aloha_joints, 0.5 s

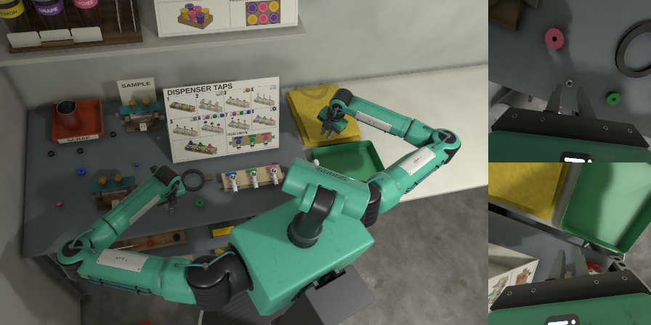R joints 68 85 -75 116 -94 85 -77, 451 -479 167, -1 0 -100, -95 -30 0, 17. L joints 65 47 -85 114 -111 84 66, 490 198 53, 0 0 -100, -2 -100 0, 28. Torso joints 725. Base. Camera -152 389 1453, 42 -33 -85, -48 -87 10
[1.135, 0.829, -1.491, 1.997, -1.935, 1.468, 1.157, 0.26, 1.192, 1.488, -1.304, 2.017, -1.642, 1.484, -1.345, 0.15, 0.725, 0.000, 0.000, 0.000]

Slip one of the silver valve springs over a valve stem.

[1.089, 0.820, -1.511, 1.968, -1.985, 1.425, 1.150, 0.26, 1.192, 1.488, -1.304, 2.017, -1.642, 1.484, -1.345, 0.15, 0.725, 0.000, 0.000, 0.000]
